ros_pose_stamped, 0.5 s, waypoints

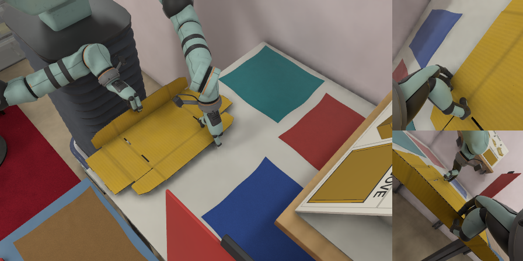R 350 -38 33, 34 0 -94, 94 -1 34, 0, tips 15 33 90, 16 46 90, 5 38 52. L 557 63 14, -34 6 -94, -93 14 35, 27, tips 13 -12 90, 13 -67 92, 5 -37 62. Base. Camera 915 -334 780, -42 41 -81, 71 71 -1
right_pose: {position: {x: 0.3503, y: -0.0376, z: 0.0328}, orientation: {x: 0.700, y: 0.693, z: 0.121, w: 0.121}}
right_gripper: {position: 0.0000}
right_thumb: {thumb_x: 0.0146, thumb_y: 0.0331, thumb_z: 0.0900}
right_index: {index_x: 0.0158, index_y: 0.0457, index_z: 0.0901}
right_middle: {middle_x: 0.0053, middle_y: 0.0379, middle_z: 0.0523}
left_pose: {position: {x: 0.5566, y: 0.0627, z: 0.0144}, orientation: {x: 0.641, y: -0.747, z: -0.136, w: 0.112}}
left_gripper: {position: 0.0270}
left_thumb: {thumb_x: 0.0132, thumb_y: -0.0119, thumb_z: 0.0903}
left_index: {index_x: 0.0135, index_y: -0.0665, index_z: 0.0916}
left_middle: {middle_x: 0.0053, middle_y: -0.0366, middle_z: 0.0625}
base: {forward: 0.0000, left: 0.0000, turn_left: 0.000}

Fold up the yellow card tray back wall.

right_pose: {position: {x: 0.3503, y: -0.0376, z: 0.0328}, orientation: {x: 0.697, y: 0.695, z: 0.125, w: 0.125}}
right_gripper: {position: 0.0140}
right_thumb: {thumb_x: 0.0135, thumb_y: 0.0187, thumb_z: 0.0901}
right_index: {index_x: 0.0136, index_y: 0.0597, index_z: 0.0910}
right_middle: {middle_x: 0.0053, middle_y: 0.0369, middle_z: 0.0573}
left_pose: {position: {x: 0.5567, y: 0.0625, z: 0.0151}, orientation: {x: 0.644, y: -0.744, z: -0.136, w: 0.114}}
left_gripper: {position: 0.0271}
left_thumb: {thumb_x: 0.0131, thumb_y: -0.0119, thumb_z: 0.0902}
left_index: {index_x: 0.0139, index_y: -0.0648, index_z: 0.0909}
left_middle: {middle_x: 0.0052, middle_y: -0.0365, middle_z: 0.0616}
base: {forward: -0.0001, left: 0.0000, turn_left: 0.000}
